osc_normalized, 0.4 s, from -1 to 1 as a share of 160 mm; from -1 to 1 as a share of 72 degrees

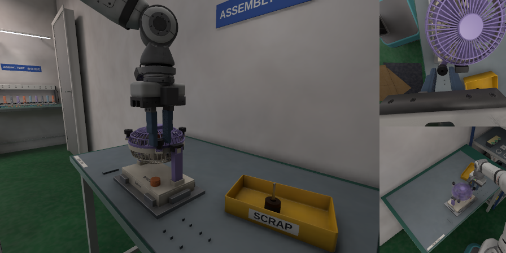R 402 -323 168, 0 1 -100, 98 -22 0, 26. Base. Camera 98 -593 275, 83 53 -19, 54 -84 1

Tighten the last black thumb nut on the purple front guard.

[-0.012, 0.001, -0.002, -0.006, 0.006, -0.332, 0.81, 0.000, 0.000, 0.000]
